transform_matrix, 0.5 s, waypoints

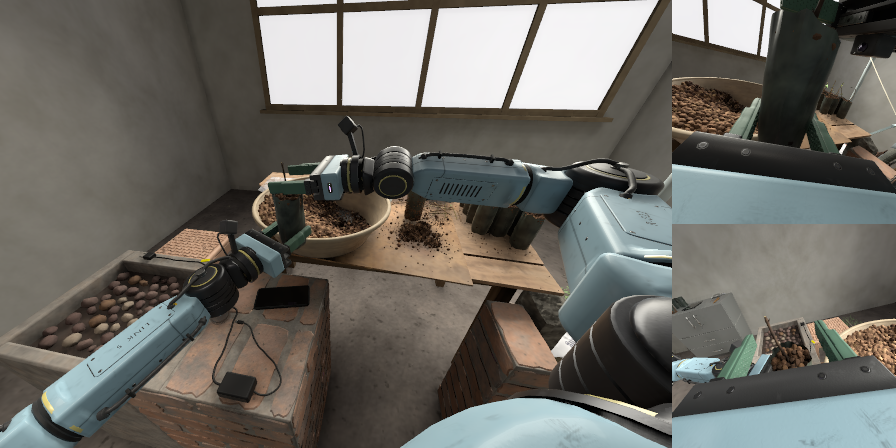R 505 -217 328, 74 67 -13, 67 -74 1, 82. L 508 -226 206, 33 -94 10, -94 -33 0, 59. Camera 94 -51 498, 69 -48 -54, -57 -82 0
right matrix: 0.093 0.672 0.735 0.505 0.093 -0.741 0.665 -0.217 0.991 0.007 -0.132 0.328; gripper: 0.082
left matrix: -0.036 -0.945 0.325 0.508 0.097 -0.327 -0.940 -0.226 0.995 -0.002 0.103 0.206; gripper: 0.059

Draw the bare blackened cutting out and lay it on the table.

right matrix: 0.061 0.671 0.739 0.504 0.063 -0.741 0.668 -0.218 0.996 0.006 -0.087 0.340; gripper: 0.070
left matrix: -0.036 -0.944 0.327 0.507 0.097 -0.329 -0.939 -0.226 0.995 -0.002 0.104 0.206; gripper: 0.053
